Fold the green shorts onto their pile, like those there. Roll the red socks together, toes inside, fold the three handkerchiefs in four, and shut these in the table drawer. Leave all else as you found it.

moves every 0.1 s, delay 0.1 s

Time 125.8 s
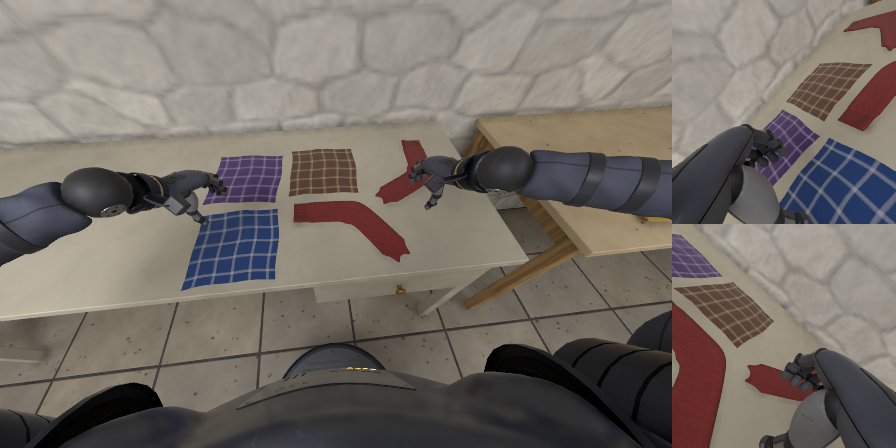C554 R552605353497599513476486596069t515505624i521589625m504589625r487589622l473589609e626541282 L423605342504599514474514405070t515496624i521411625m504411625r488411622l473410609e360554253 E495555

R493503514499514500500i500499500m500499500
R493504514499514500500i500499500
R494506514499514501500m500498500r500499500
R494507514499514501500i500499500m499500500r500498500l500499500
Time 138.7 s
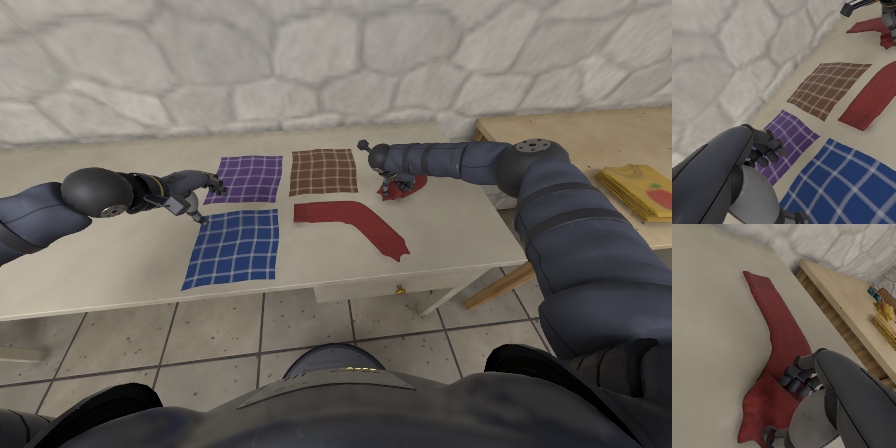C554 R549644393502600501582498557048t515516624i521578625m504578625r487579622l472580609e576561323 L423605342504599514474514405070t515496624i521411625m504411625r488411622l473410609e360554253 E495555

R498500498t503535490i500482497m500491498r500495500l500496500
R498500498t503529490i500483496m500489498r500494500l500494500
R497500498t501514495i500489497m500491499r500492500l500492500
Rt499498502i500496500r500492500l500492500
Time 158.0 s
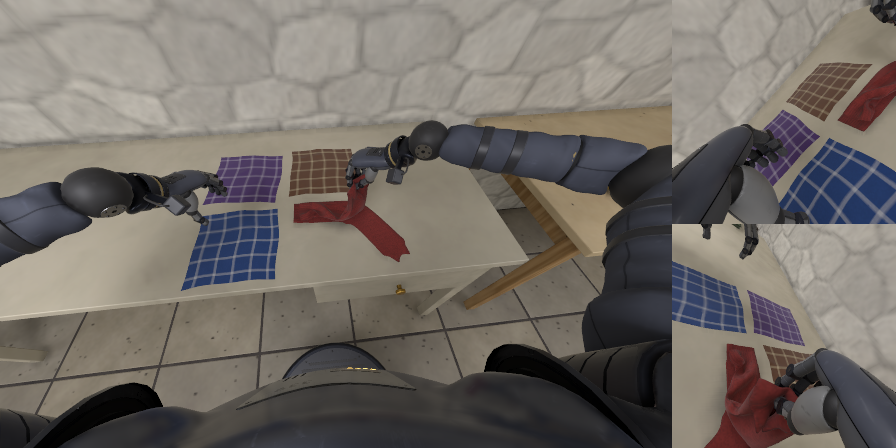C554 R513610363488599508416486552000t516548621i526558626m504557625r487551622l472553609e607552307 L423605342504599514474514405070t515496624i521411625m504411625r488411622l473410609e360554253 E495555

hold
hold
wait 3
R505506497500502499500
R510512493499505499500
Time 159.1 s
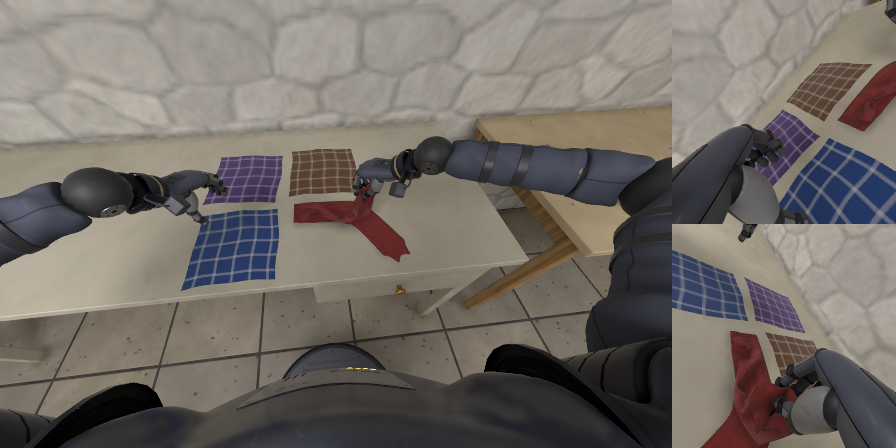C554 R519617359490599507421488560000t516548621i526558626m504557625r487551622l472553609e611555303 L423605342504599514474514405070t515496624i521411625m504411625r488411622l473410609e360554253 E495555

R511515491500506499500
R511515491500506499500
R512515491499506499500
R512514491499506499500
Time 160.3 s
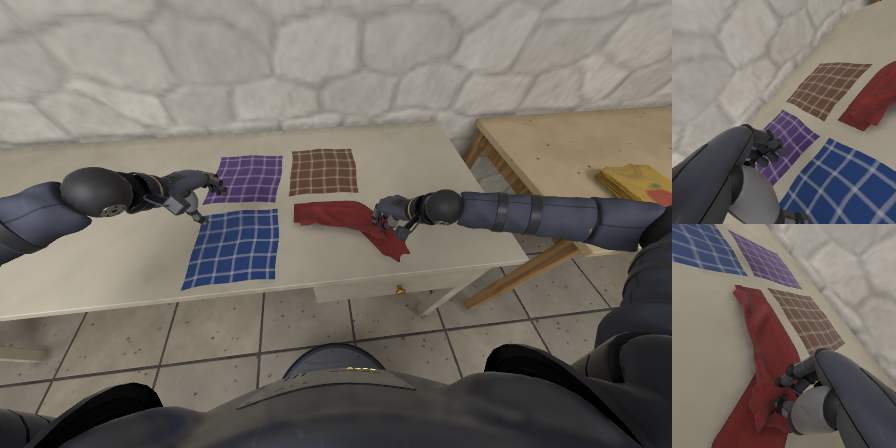C554 R533637346496600505439494579000t516548621i526558626m504557625r487551622l472553609e619564292 L423604342504599514474514405070t515496624i521411625m504411625r488411622l473410609e360554253 E495555

R504510495499503499500
hold
hold
hold
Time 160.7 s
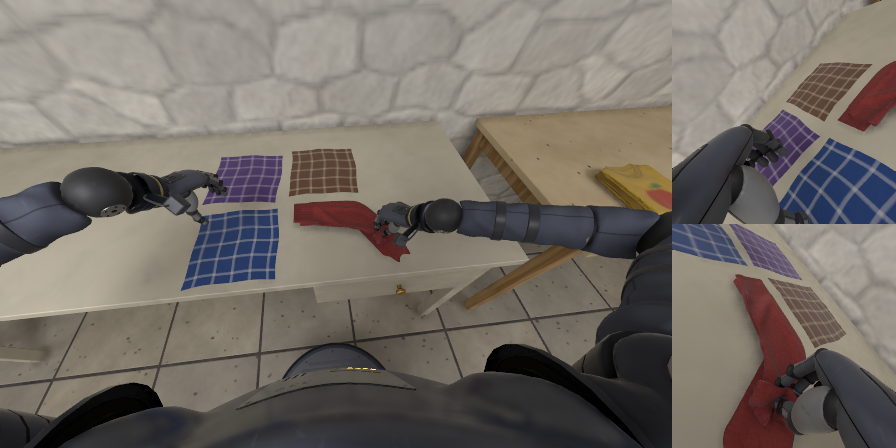C554 R534640345497600504441495580000t516548621i526558626m504557625r487551622l472553609e619566291 L423604342504599514474514405070t515496624i521411625m504411625r488411622l473410609e360554253 E495555

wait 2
R500500499t503521488i494481492m501491496r500501500l500501500
R501500498t501508496i495489496m501496498r500504500l500504500
R502500498t500491502i497498499m500501500r500508500l500507500
R502499498t500486503i498501499m500503500r500508500l500507500
R502499498t500482503i498504499m500506500r500508500l501507500
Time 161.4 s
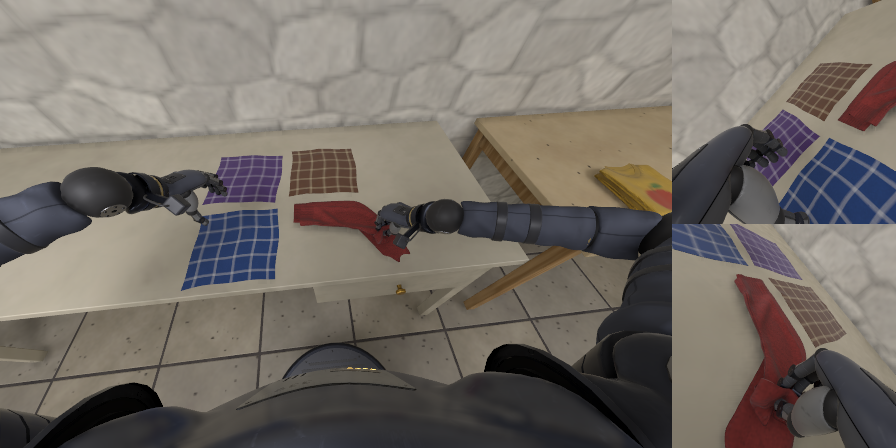C554 R535640344497600504441495580003t515541623i522558625m504558625r487558622l472559609e620566290 L423604342504599514474514405070t515496624i521411625m504411625r488411622l473410609e360554253 E495555

R502500498i499504500m500504500r500504500l500505500
R502500497t500492500i500506500m500506500r500506500l500507500
R502500497t500497500m500503500
R502500498t500496500i500505500m500505500r500506500l500506500
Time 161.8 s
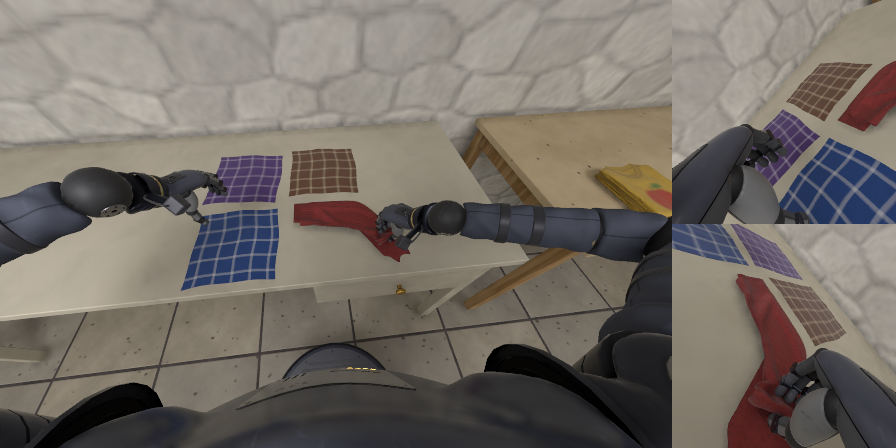C554 R535640343497600504441495580022t515528624i521565625m504565625r487565622l472567609e620565289 L423604342504599514474514405070t515496624i521411625m504411625r488411622l473410609e360554253 E495555

R501500498i500504500m500504500l500504500
R501500497t500495500i500505500m500505500r500505500l500505500
R502499497
R502499498t500495500i500505500m500505500r500505500l500505500
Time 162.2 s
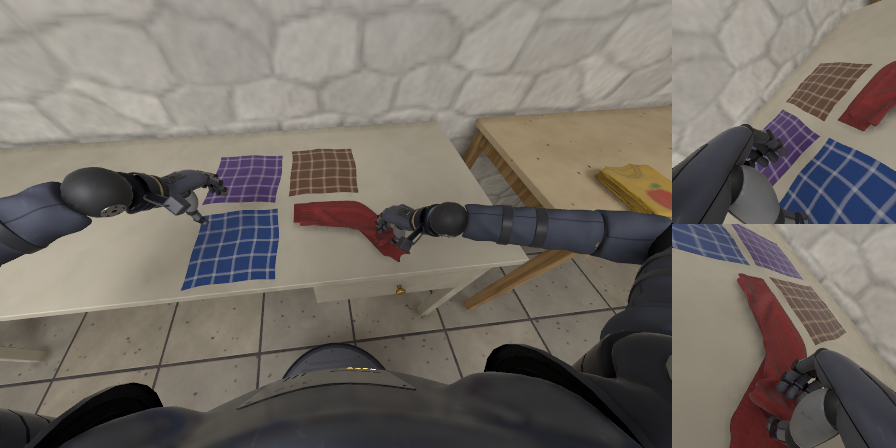C554 R536639342497600504441495580032t515523624i521570625m504570625r487571622l472573609e621565288 L423604342504599514474514405070t515496624i521411625m504411625r488411622l473410609e360554253 E495555

R502499498
R502500498t500495500i500505500m500505500r500505500l500505500
R502500498
R502500498t500495500i500505500m500505500r500505500l500505500
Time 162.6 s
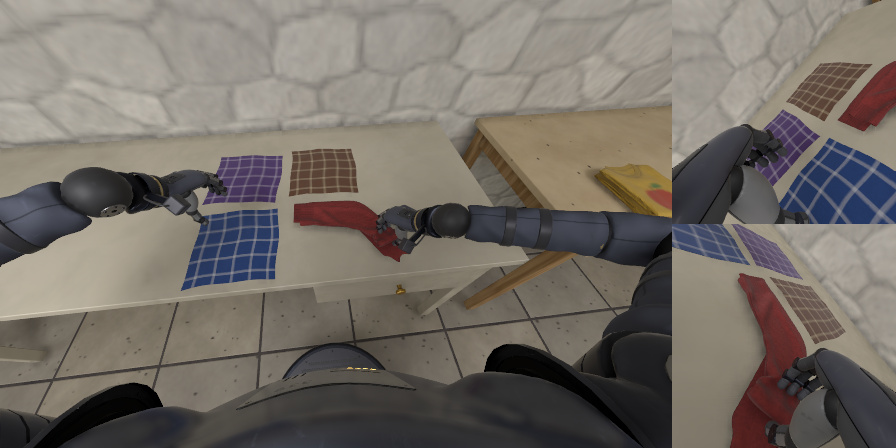C554 R537639341497600504441495580043t515518624i521576625m504576625r487576622l472578609e622565287 L423604342504599514474514405070t515496624i521411625m504411625r488411622l473410609e360554253 E495555

R502499497
R502497497501501501500t500495500i500505500m500505500r500505500l500505500
R502494497502502502500i500503500r500503500l500503500
R502493497502502502500t501495500i500505500m500505500r500505500l501504500
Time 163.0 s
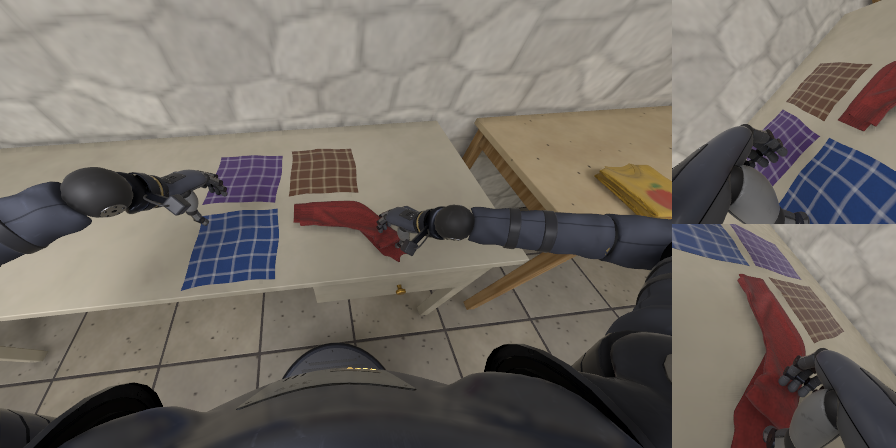C554 R538638340496600506442493581053t514513624i521581625m504581625r487582622l472584609e623565285 L423604342504599514474514405070t515496624i521411625m504411625r488411622l473410609e360554253 E495555

R502493497502502501500i500503500m500503500r500503500
R502493497503501501500t500495500i500505500m500504500r500505500
R502493497503501502500i500503500r500503500l500503500
R502492496502502502500t500495500i500505500m500505500r500505500l500505499
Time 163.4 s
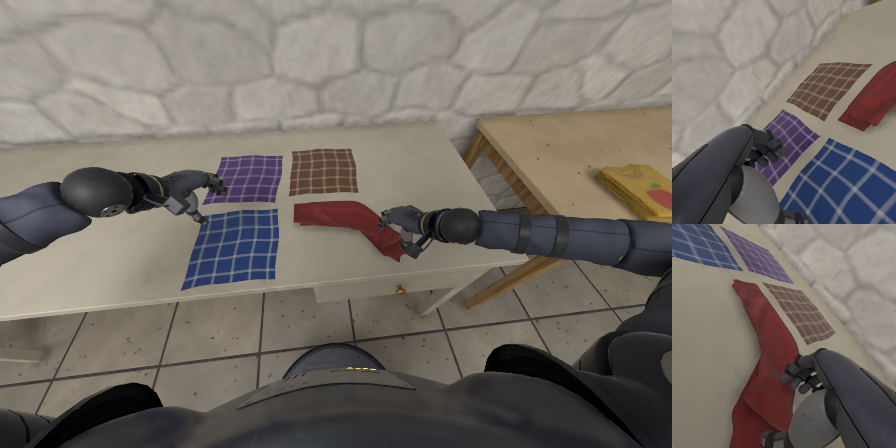C554 R539635339494599510444488582063t515508624i521586625m504586625r487587622l473588609e625564282 L423604342504599514474514405070t515496624i521411625m504411625r488411622l473410609e360554253 E495555

R502493496502502502500i500503500m500503500r500503500l500502500
R503496496502502502500t500494500i500505500m500505500r500505500l500504498
R504498496503502501500t500497500i500503500r500503500l500503499
R504499496503502501500t500494500i500505500m500506500r500506500l499506498
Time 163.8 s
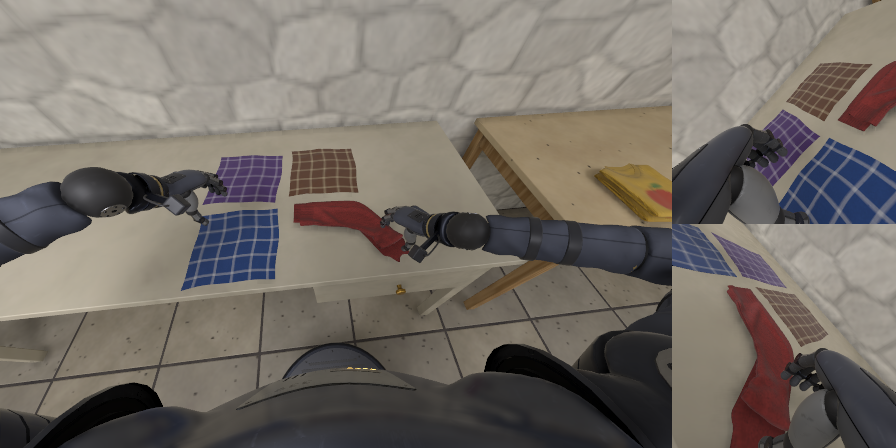C554 R540633337492599514447484583074t515502624i521591625m503591625r487592622l473593608e627564278 L423604342504599514474514405070t515496624i521411625m504411625r488411622l473410609e360554253 E495555

R504499495503502502500t500497500m501504500r500503500l500503499
R504499495503502502500t500494500i500506500m501506500r500506500l500504498
R504499495502503502500t500497500i500504500m500503500r500503500
R504499495502503502500t500494500i500505500m500506500r500506500l500505498
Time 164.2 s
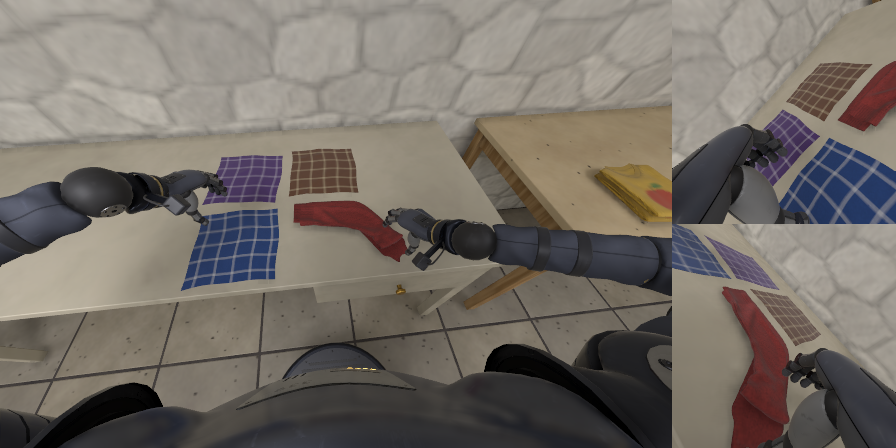C554 R541632335489598518451479584086t515496624i521598625m504597625r487598622l473596606e628564275 L423604342504599514474514405070t515496624i521411625m504411625r488411622l473410609e360554253 E495555

R504499495503502501500t500496500m500504500
R504499495503502501500t500495499i500505499m500506500r500506500l499506497
R504499495502502502500
hold
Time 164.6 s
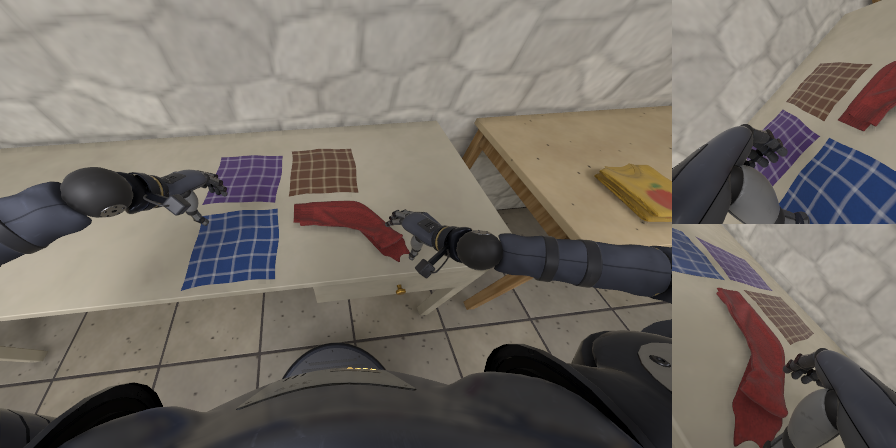C554 R543632333488597522454475585096t515491624i521603625m504604625r487604622l472603603e630563271 L423604342504599514474514405070t515496624i521411625m504411625r488411622l473410609e360554253 E495555

R501500499501500500500i500501500
hold
hold
R502504494502502501500
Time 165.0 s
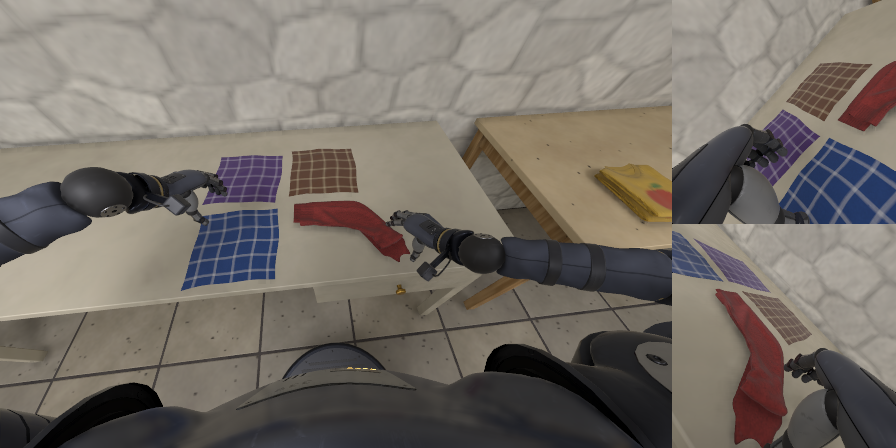C554 R543632333488597523454474585096t515490623i521604625m504604625r487605622l472603603e630563271 L423604342504599514474514405070t515496624i521411625m504411625r488411622l473410609e360554253 E495555

R505509488505503503500i500499500m500499500r500499500
R506511484506503503500
R505510484506503503500l500499500
R505510485506503503500
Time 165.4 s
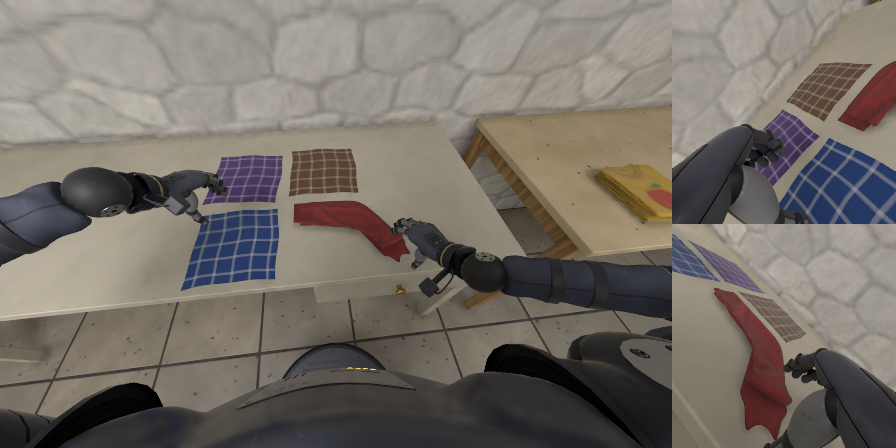C554 R545636327485594531459465584096t515490623i521603625m504604625r487604622l472603603e631565266 L423604342504599514474514405070t515496624i521411625m504411625r488411622l473410609e359554253 E495555

R505512486506503503500
R503517491l501499501
R501522497
R500521500l500499501
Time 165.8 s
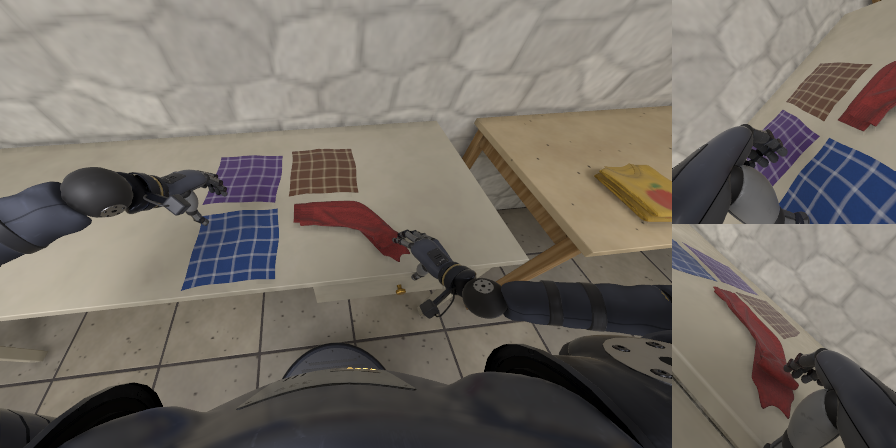C554 R546641324483591537463460583096t515490623i521603625m504604625r487604622l472602604e631567264 L423604342504599514474514405070t515496624i521411625m504411625r488411622l473410609e360554253 E495555

R500517500500500500500l500501500
R500511500e497505505
R500508500
R500505500
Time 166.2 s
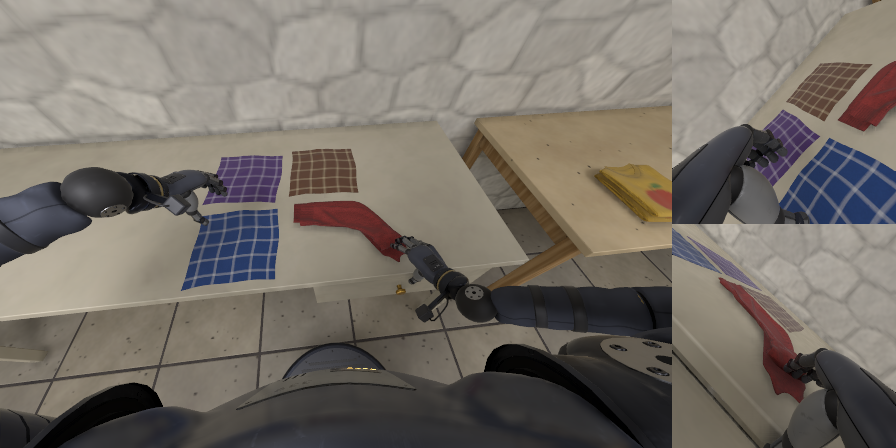C554 R546648323483591537463460583096t515490623i521603625m504604625r487604622l473601604e629571266 L423605342504599514474514405070t515496624i521411625m504411625r488411622l473410609e360554253 E495555

R500504500500500500500t500502501i500498501m500498500r500498500l499500500
R500502499501500500500
R501501498501500501500t500504501i500496501m500496500r500498499l500499500
R501501497501500501500t500507501i500496501m500499500r500494500l500498501
